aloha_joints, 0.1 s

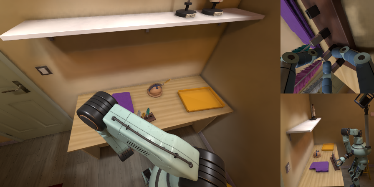R joints -41 64 129 33 -71 -113, 398 221 48, 81 7 -59, -37 83 -41, 21, tips 0 -19 146, 16 9 146, -16 9 146. Torso joints 304. Base. Camera 42 179 834, 60 -26 -76, -40 -92 0
[-0.715, 1.116, 2.260, 0.569, -1.237, -1.964, 0.14, 0.000, -0.019, 0.146, 0.016, 0.009, 0.146, -0.016, 0.009, 0.146, 0.304, 0.000, 0.000, 0.000]

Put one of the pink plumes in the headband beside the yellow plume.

[-0.716, 1.116, 2.260, 0.570, -1.237, -1.964, 0.09, 0.000, -0.015, 0.146, 0.012, 0.007, 0.146, -0.012, 0.007, 0.146, 0.304, 0.000, 0.000, 0.000]
